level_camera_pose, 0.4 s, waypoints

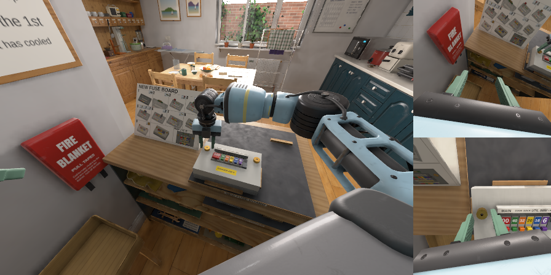R 2 417 446, 1 100 0, 99 0 -10, 38. L -415 229 165, 6 74 66, 100 0 -9, 62. Base. Head -20 40. Camera 530, 0 64 77, 100 0 0
R501604361501600500599500490038 L396557291506574566600500491062 B500500500 E500500

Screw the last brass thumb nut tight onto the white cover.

R515583355482596520596514524038 E501500
